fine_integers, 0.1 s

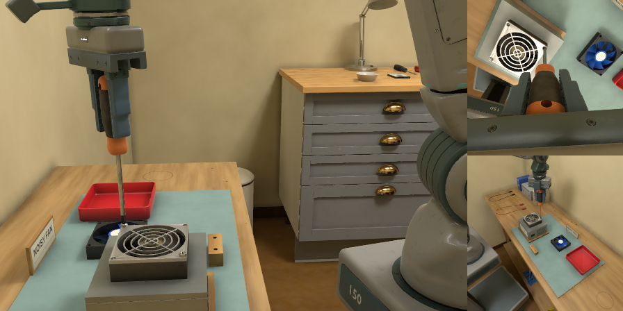R 494 -144 270, -2 -1 -100, 44 -90 1, 32. Camera 504 438 408, -27 -91 -30, -96 28 0
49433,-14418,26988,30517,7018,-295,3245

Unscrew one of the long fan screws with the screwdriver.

49382,-14400,26782,30001,8929,-284,2249
